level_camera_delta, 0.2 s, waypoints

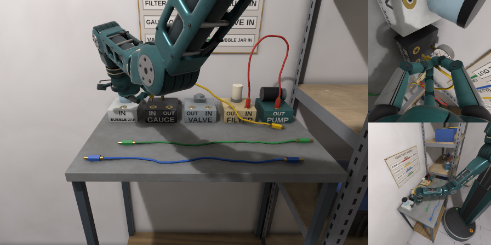R -118 275 777, 41 57 71, 37 -82 44, 1, tips 0 0 147, 11 6 152, -12 7 152. Base. Camera 384, 0 45 90, 100 0 0

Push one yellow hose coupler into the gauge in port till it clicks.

R502506501502499497505t500507496i477487483m522487484 B500500500
